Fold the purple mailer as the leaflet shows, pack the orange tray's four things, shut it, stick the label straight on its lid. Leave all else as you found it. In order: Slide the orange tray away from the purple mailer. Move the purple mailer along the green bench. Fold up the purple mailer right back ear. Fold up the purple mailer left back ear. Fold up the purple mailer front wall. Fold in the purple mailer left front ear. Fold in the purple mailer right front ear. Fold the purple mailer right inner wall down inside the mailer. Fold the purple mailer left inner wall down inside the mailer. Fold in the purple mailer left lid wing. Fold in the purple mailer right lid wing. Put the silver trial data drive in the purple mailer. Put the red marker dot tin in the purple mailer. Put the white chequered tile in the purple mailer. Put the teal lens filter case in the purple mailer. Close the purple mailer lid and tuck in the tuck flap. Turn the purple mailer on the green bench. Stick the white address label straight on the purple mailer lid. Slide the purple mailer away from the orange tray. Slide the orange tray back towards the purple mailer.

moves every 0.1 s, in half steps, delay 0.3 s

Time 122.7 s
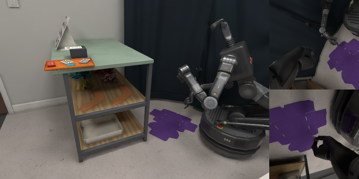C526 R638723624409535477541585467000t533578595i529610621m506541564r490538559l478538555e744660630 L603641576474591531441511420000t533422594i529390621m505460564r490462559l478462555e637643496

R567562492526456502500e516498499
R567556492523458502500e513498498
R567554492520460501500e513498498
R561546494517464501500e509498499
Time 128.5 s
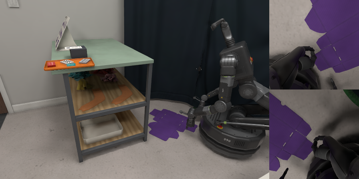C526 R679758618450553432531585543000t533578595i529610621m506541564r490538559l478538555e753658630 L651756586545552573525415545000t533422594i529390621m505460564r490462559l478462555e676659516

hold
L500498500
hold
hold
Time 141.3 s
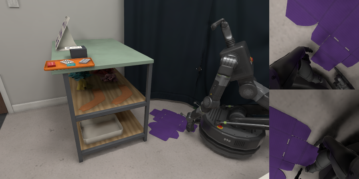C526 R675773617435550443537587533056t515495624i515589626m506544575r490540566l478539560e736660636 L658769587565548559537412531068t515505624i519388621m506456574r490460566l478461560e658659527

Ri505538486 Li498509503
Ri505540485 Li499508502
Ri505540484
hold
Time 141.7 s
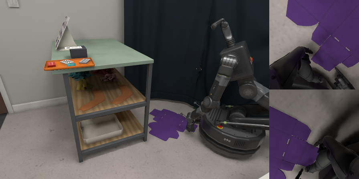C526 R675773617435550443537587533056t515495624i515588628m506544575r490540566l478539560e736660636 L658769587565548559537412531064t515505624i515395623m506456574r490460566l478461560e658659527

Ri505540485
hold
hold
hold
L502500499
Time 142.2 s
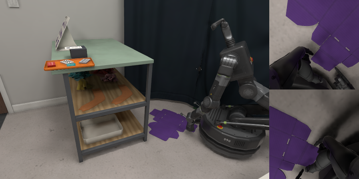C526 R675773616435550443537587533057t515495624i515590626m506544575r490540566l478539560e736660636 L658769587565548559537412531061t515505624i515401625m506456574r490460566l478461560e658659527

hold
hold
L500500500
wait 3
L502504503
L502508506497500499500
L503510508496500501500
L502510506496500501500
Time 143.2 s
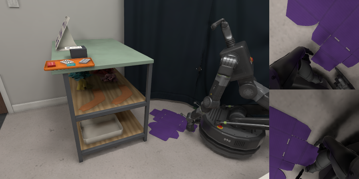C526 R675773617435550443537587533057t515495624i515589626m506544575r490540566l478539560e736660636 L658769587565548559537412531061t515505624i515401625m506456574r490460566l478461560e658659527

L505508508
L507504510498500501500
L509504511
L509502511
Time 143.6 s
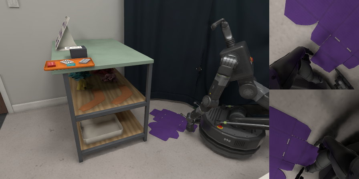C526 R675773617435550443537587533057t515495624i516589626m506544575r490540566l478539560e736660636 L658771588565549558537413533061t515505624i515401625m506456574r490460566l478461560e658659532

L510500512
L512500511i501495499
Ri504539485 L513500513
L513500513i502494499
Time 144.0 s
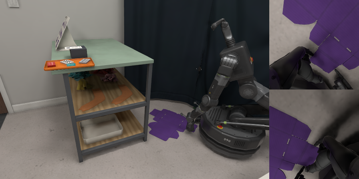C526 R675773616435550443537587533057t515495624i515590626m506544575r490540566l478539560e736660636 L659772590564551557538414534059t515505624i514405626m506456574r490460566l478461560e658659535

L515498516i502493499
L517498518i503492499
Li503492499
Li504491499
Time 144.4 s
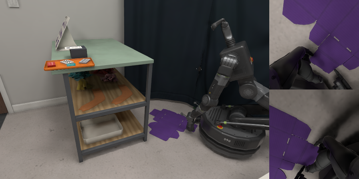C526 R675773616435550443537587533057t515495624i516590626m506544575r490540566l478539560e736660636 L660772591564552557538415535059t515505624i514405625m506456574r490460566l478461560e658659535

hold
Li506490498
Ri504538486 Li506489498
Li507488497
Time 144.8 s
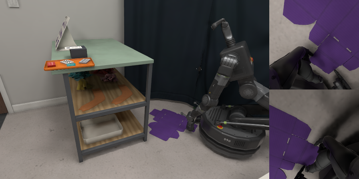C526 R675773616435550443537587533057t515495624i516590625m506544575r490540566l478539560e736660636 L660772591563553556539415536059t515505624i513405626m506456574r490460566l478461560e658659535

Li507487497
Li508486497
Li508486497
Ri504537487 L517498515508500495500i508485497
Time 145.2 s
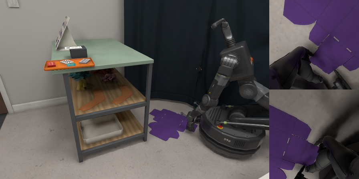C526 R675773616434549443537587533057t515495624i516590625m506544575r490540566l478539560e736660636 L660772591563554556539416536059t515505624i513406626m506456574r490460566l478461560e658659535

hold
Li509484496
Li509483496
Ri504538486
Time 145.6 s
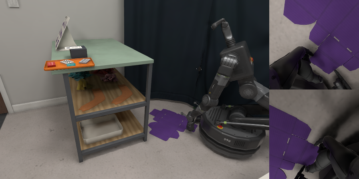C526 R675773616434549443537587533057t515495624i515590626m506544575r490540566l478539560e736660636 L660772591563554556539416537059t515505624i514405626m506456574r490460566l478461560e658659535

R499500496497500502500 L514500515i509482495
R498498494494498506500i504539485 L514500515512502492500
R497498492494498506500 L513500513512502490500i510480494
R495496492494498506500 L513498516512500490500
R493496490493498507500 L513498516i510478494
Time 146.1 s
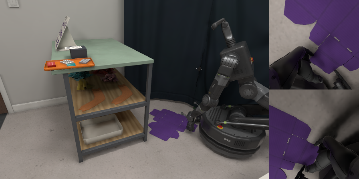C526 R675773616434549443537587532058t515495624i515591626m506544575r490540566l478539560e736660636 L660772591563554556539416537059t515505624i515406626m506456574r490460566l478461560e658659535

R492494488491500508500 L513498516512502492500
R490494485491500508500 L512496514513502491500
R489494483493498507500 L513496516513500491500i510477493
R487494484493498507500 L513498516512500492500i510477493
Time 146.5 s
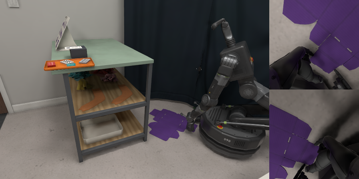C526 R675772616433545441534589530059t515495624i515594626m506544575r490540566l478539560e736660637 L659772590565550558536413535059t515505624i515407626m506456574r490460566l478461560e658659536

R487494484 Li510476492
R490492485493498507500 L513494516512502492500
R492490484490498511500 L512492514514502488500i509475492
R494490487489500512500 L508490512516502487500
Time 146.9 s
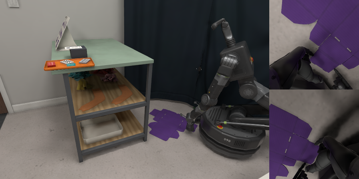C526 R675772617433543440533590529060t515495624i515596626m506544575r490540566l478539560e736660637 L659772590565548559534412533059t515505624i515407626m506456574r490460566l478461560e657659537

R495488489487500513500i505530487 L507488510516500487500i508477493e491492537
R496484491487498513500 L507484510516500487500i508479494e493494522
R497480492487498513500 L504476509516500487500i508481494e498498497
R502478496487500513500i504521490 L503474508517500489500i507485495
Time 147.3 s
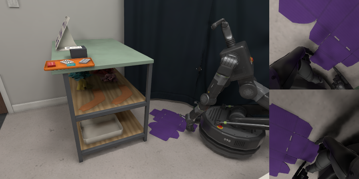C526 R675770616431539439529592526062t515495624i515600625m506544575r490540566l478539560e737660637 L659771590568542560530409529060t515505624i516403625m506456574r490460566l478461560e656659539

R504476499489500512500i503516492 L499472506515500490500i506489496
R505480504492500510500i501508495 L498476501510502493500i505496499
R504488502i501500500 Li498505502
Ri497488506 L502494496503500498500i494514505
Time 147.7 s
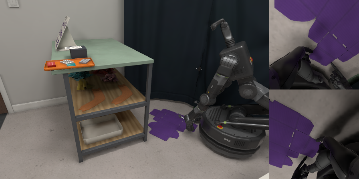C526 R674767615429529436522596519070t515495624i518617619m506544575r490540566l478539560e740660636 L659768591570532564523405522068t515505624i520388621m506456574r490460566l478461560e655659539

Ri496480509 Li493514504
Ri496481507 Li495510503
Ri498487504
Ri500494501
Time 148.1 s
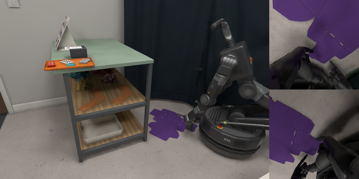C526 R674764616428526435519597517070t515495624i517615620m506544575r490540566l478539560e742660636 L659765591571527564520404519064t515505624i518394624m506456574r490460566l478461560e655659537

Li500501500
R503500498 L503500498
R504502495 L505500497
hold
hold
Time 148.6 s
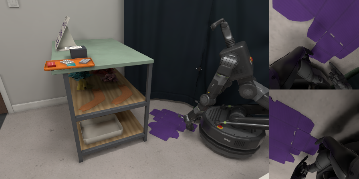C526 R674764616428525435519597517061t515495624i515598625m506544575r490540566l478539560e742660636 L659765591571527564520404518061t515505624i515402626m506456574r490460566l478461560e655659537

hold
R501506497511492491500t500505500i500496500 L502504499489492509500t500496500i500503500
R498512497521484481500t500509500i500490497 L503510501479484519500t500491500i500508499
R496512498525482479500t500512495i500487491 L506512501475482521500t500489496i500512493
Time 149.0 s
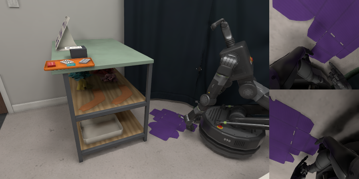C526 R675765615428525435519597517061t515495624i515598625m506544575r490540566l478539560e742660635 L659765591571527564520404518061t515505624i515402625m506456574r490460566l478461560e655659537

R499514496523482477500i500493495 L503512505478482521500t500490494i500509495
R501514497525482476500t500505493i500497494 L503512505478480521500t500489499i500509502m500500498r500500499l500500499
R497514499525482479500t500502495 L502512503480480520500t500501500i500499500m500501500r500501500l501500500
R501514504516490487500t500503499i500496499m500500499 L499512498487486513500t500500496i500501495m500500501r500501500e504500507
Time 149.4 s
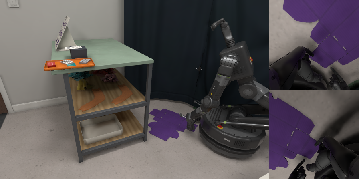C526 R675767615438540433526592530047t515504623i515587622m506544575r490540566l478539560e740659641 L659768591562542566528409532048t515497624i515411624m506456574r490460566l478461560e659659529

R507514507t498500499i499500500 L496514493t500494498i500504501m500500499r500500499l501500500e489500512
R508514509502500499500t500500499i500501500 L491514489t501480496i502518499m500500497r500500497l500500498
R507514507 L496512491t499500498i500500499m499500500r500499500l499500500
R503506505 L495506496498500501500t500496498i501505495m500500499r500499499l500500499
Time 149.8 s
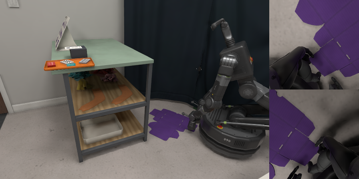C526 R675771615452558434534582547039t515509617i515584616m506544575r490540566l478539560e735659641 L659771591548558566534419547040t516491621i515416621m506457574r490460566l479461559e662660528

Lt501492498i501509495m500500497r500499498l500499498
L502498499t500508498i499493497m500500501r500500501l501500501
R502500499 Lt500505500i499494501m500500502r500500501l500500501
Lt500502491i500497492m500500503r500500502
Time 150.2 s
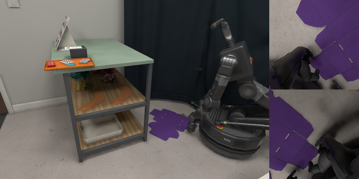C526 R676774617452559434534581548040t515510616i515584616m506544574r490540566l478539560e733659640 L657774590547559566535419548029t515483617i516423619m506457573r490460565l478461559e660660530

Lt500498491i500500492r500500501l500500501
Lt499505497i500495498m500500501
Lt500510505i499491506
Lt498507505i499494506
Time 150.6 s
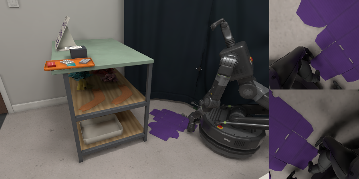C526 R676774617452559434534581548040t515510616i515585616m506544574r490540566l478539560e732659640 L657774590547559566535420548029t515484616i516422616m506457574r490459565l478461559e660660530

Lt500503502
R500496500 Lt500501501
L501498502
hold
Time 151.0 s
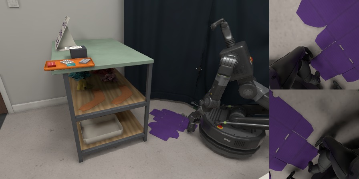C526 R676774617452559434534581548040t515510616i515585616m506544574r490540566l478539560e732659640 L657774590547559565535420548039t514490615i515416617m506457574r490460566l479461560e660660530

hold
hold
R497504495506498494500 L502504503495500503500
R495508492512500490500 L504508507488500508500
R491508489515500490500m500500501 L507510510485500510500e502500532
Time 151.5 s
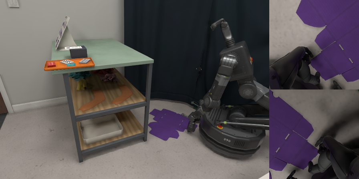C526 R676774617452559434534581547040t515510616i515585616m506544574r490540566l478539560e733659640 L657774590547559566535419548039t515491616i515416617m506457574r490460566l479461560e661660530

R495510492515500490500 L507510510486500512500e500498533
R492508491510500493500 L505506511491500508500e498498530
R492504491 L507504510e498498523
R495502492e482498498 L505502508e498498518
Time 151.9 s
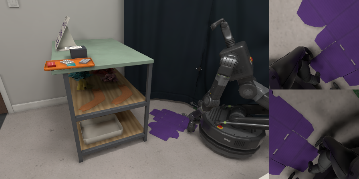C526 R676776615456565438539576553040t515510616i515585616m506544574r490540566l478539560e729660637 L658776591544566561538424553039t515491616i515416617m506457574r490460566l479461560e661660534

R492500488e483498499 L508500509e498500516
R492500488e487498499 L509500511e499500513
R491498487e487500499 L509498511i501498500e498500511
R490498485e489500498 L510498512e498500511
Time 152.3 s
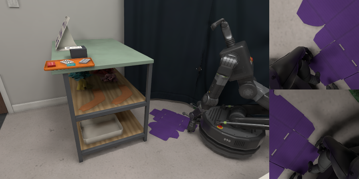C526 R674777614458570442541572557039t515510616i515584616m506544575r490540566l478539560e725659634 L659777593542570558541428557039t515491616i514417616m506457574r490460566l479461560e661659539

R489498483e488500496 L510498512e498500511
Ri501500502 L510498512
hold
hold
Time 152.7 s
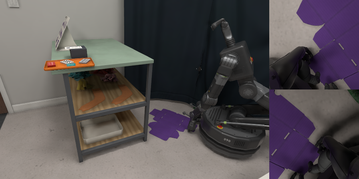C526 R674777614459571443542570557040t515510616i515585615m506544575r490540566l478539560e723659635 L659777594541571558541429557039t515491616i515416616m506457574r490460566l479461560e660659540

R492496484i501500503 L509496511i501499502
R492494484 L509494511
R492492484 L508492509i501500502e492500496
R492490484 L508488509e487498492
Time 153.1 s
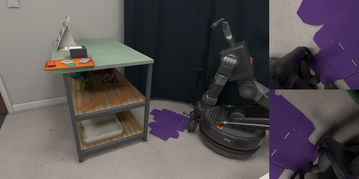C526 R674777614459572443542570558040t515509616i515584615m506544575r490540566l478539560e723659635 L660777594541571557542430558040t515491616i515416615m506457574r490460566l479461560e660659541

R493486486 L507486510e490498488
R493482486i501496501 L505482508i501504501
R495480489i501493500 L507480507i501507500
R495478492i501492499 L506478506i501509500
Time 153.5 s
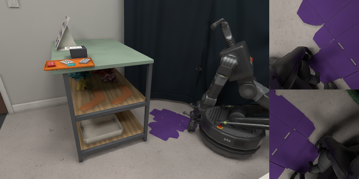C526 R674777613459572443542570558041t515509616i515587617m506544575r490540566l478539560e724659636 L660776594541571557541429558041t515491616i515412617m506457574r490460566l479461560e658659539

R496478493i501491499 L507478507i501510500e485496484
R495480492i501490499 L507480507i501511499e482496488
Ri501490499 Li500511499
R495492489i501489499 Li501512499
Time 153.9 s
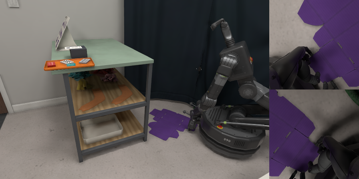C526 R673773613459571443542571557042t515509616i515589618m506544575r490540566l478539560e728659639 L660773594541571558541429557042t515491616i515410617m506457574r490460566l479461560e656659534

Li500511499
Ri501489499 Li501511499
Ri501489499 Li501511499 B499501500
Ri501489499 Li501511499 B495507494
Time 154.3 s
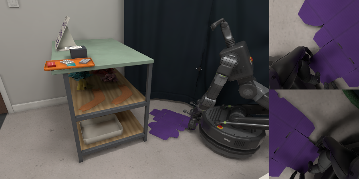C526 R673771613459571443542571557041t515509616i515587617m506544575r490540566l478539560e730659641 L659771594541571558541429558041t515491616i515413616m506457574r490460566l479461560e654658532

Ri501489499 B487517483
Ri501489499 Li501511500 B479529471
Li501511500 B472539462
Ri501489500 Li501511500 B467545456
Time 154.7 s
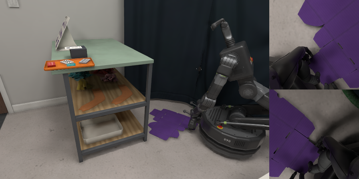C526 R674771612458571443542571557040t515510616i515586616m506544575r490540566l478539560e731659639 L660772593541571557542430558040t515491616i515414616m506457574r490460566l479461560e654658531

B465548453
Ri501489500 L512494511 B467546455
Li502511500 B471541460
B477533468
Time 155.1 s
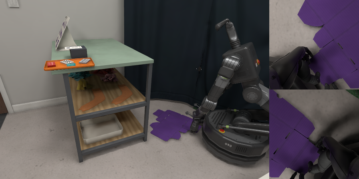C526 R680771600453571448548571552040t515510616i515585616m506544575r490540566l478539560e740659620 L664771581547571552548430553040t515491616i514416616m506457574r490460566l479461560e652658521

B484521478
B493510490
Ri502489500
hold
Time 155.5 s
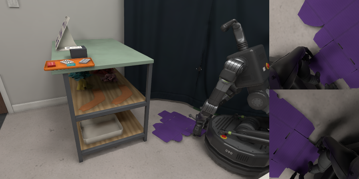C526 R686771583446571454554570546040t515510616i515585616m506544575r490540566l478539560e748659595 L668771567554571546554429546039t515491616i515416617m506457574r490460566l479461560e647658508

hold
R488494489 Li501510499
Ri501488499
hold
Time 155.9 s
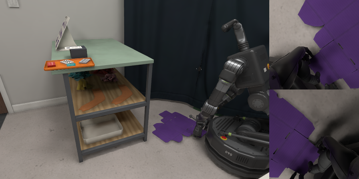C526 R687772582446571455555570545040t515510616i515585617m506544575r490540566l478539560e748659594 L668772566554571545554430546039t515491616i515416617m506457574r490460566l479461560e647658508

hold
hold
R486486490 L513486513501500494500
R485474491494500502500e505496518 L513474513498500494500
R485462491490500499500e508492533 L512462514497502492500
